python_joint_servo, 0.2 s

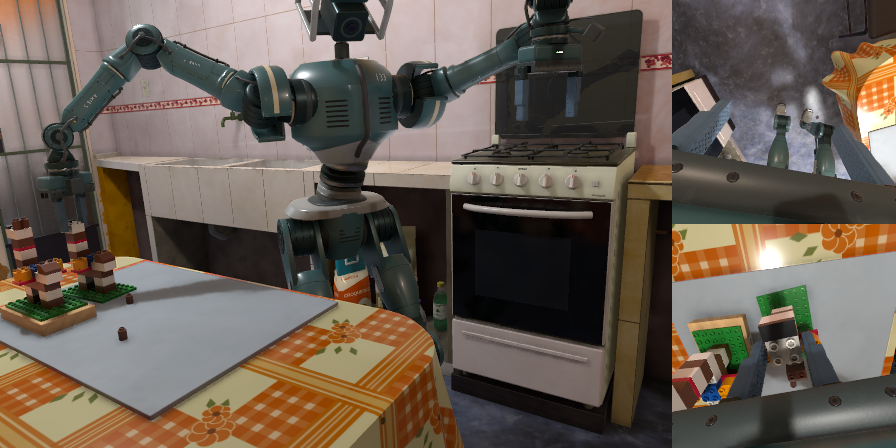R joints 39 134 -109 87 -36 46 -117, -44 -688 174, 1 0 -100, -63 78 -1, 38. L joints 116 37 -102 81 -70 98 -137, 515 213 373, 0 0 -100, 0 -100 0, 110. Torso joints 390. Base. Camera 1267 -522 411, -91 35 -23, 37 93 -6
right.servo_j([0.688, 2.347, -1.895, 1.515, -0.624, 0.799, -2.036])
right.gripper.move(0.038)
left.servo_j([2.027, 0.647, -1.775, 1.407, -1.226, 1.705, -2.396])
left.gripper.move(0.110)
torso.move(0.390)
base.move(0.000, 0.000, 0.000)

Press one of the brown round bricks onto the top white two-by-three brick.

right.servo_j([0.688, 2.348, -1.895, 1.516, -0.624, 0.798, -2.036])
left.servo_j([2.026, 0.648, -1.776, 1.407, -1.227, 1.704, -2.396])
